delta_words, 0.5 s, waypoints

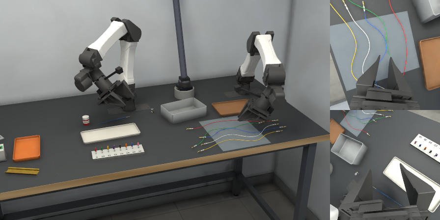R -169 732 1647, 64 74 -21, -41 10 -91, 75. L 304 811 1623, -48 87 10, 15 -3 99, 25. Camera 1673, -1 43 90, 100 2 0

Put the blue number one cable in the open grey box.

R right 0 tipaway 0 L right 1 down 9 near 4 tipnear 1 open 1
